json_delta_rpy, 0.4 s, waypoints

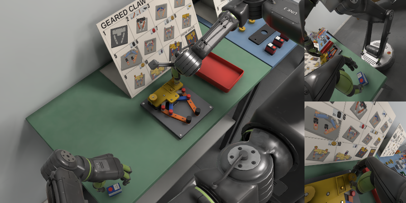R 447 -58 65, -1 0 -100, 72 -69 -1, 19, tips 15 29 124, 24 64 124, 6 62 124, -10 43 56, -22 42 51. L 306 363 62, -2 0 -100, 35 94 0, 50, tips 15 -14 124, 24 -79 125, 6 -79 125, -10 -40 66, -21 -39 60. Base. Camera 16 492 915, 40 -40 -82, -70 -71 0

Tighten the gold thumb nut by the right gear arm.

{"right": {"position": {"x": 0.1, "y": -0.7, "z": -1.2}, "rotation": {"roll": -0.7, "pitch": -0.5, "yaw": -25.8}, "grip": 0.04, "thumb": {"thumb_x": 3.0, "thumb_y": 20.1, "thumb_z": -6.1}, "index": {"index_x": -1.4, "index_y": -8.3, "index_z": -2.4}, "middle": {"middle_x": -0.4, "middle_y": -7.8, "middle_z": -3.0}, "ring": {"ring_x": -0.1, "ring_y": -0.6, "ring_z": 0.2}, "little": {"little_x": 0.3, "little_y": 0.0, "little_z": -0.1}}, "left": {"position": {"x": 0.2, "y": -0.1, "z": -0.2}, "rotation": {"roll": 0.0, "pitch": -0.1, "yaw": -0.1}, "thumb": {"thumb_x": 0.1, "thumb_y": 0.1, "thumb_z": 0.0}, "index": {"index_x": 0.0, "index_y": -0.1, "index_z": 0.0}, "middle": {"middle_x": 0.0, "middle_y": -0.1, "middle_z": 0.0}, "ring": {"ring_x": -0.1, "ring_y": 0.0, "ring_z": -0.2}, "little": {"little_x": 0.3, "little_y": 0.0, "little_z": 0.0}}, "base": {"forward": 0.0, "left": -0.2, "turn_left": 0.0}}
